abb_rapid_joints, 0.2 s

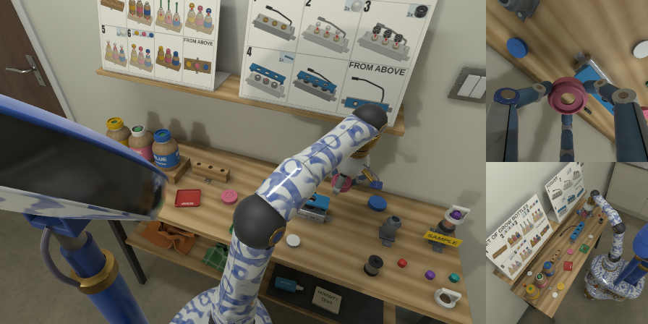R joints 19 7 -9 75 9 86 -134, 469 -178 169, 24 2 -97, -26 96 -5, 50, tips 0 -32 145, 29 18 146, -29 17 146. Torso joints 263. Base. Camera -172 -114 747, 70 27 -66, 36 -93 0
MoveAbsJ [19.4,7.1,-9.5,75.2,8.7,86.0,-133.9], vmax, fine, tool0;
g_MoveTo 50.2;
Set_thumb [0.0,-31.7,145.5];
Set_index [28.9,17.8,146.2];
Set_middle [-29.1,16.8,146.0];
Set_torso [263.0];
Set_base [0.0,0.0,0.0];

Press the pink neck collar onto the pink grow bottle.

MoveAbsJ [17.5,7.4,-8.3,66.1,5.6,97.5,-131.9], vmax, fine, tool0;
g_MoveTo 35.6;
Set_thumb [0.0,-2.0,132.6];
Set_index [-8.2,-4.7,123.4];
Set_middle [7.6,-3.9,124.3];
